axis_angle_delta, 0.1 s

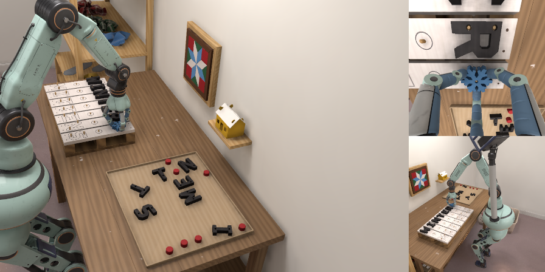R 369 123 93, 0 1 -100, 86 -51 -1, 40, tips 0 -28 146, 24 14 146, -24 14 146. Base. Camera -41 -1250 1077, 42 70 -58, 88 -46 9

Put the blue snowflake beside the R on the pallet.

position: 0.0 0.0 -0.1; gripper: 4.3; thumb: 0.0 -0.2 0.0; index: 0.2 0.2 0.0; middle: -0.2 0.1 0.0
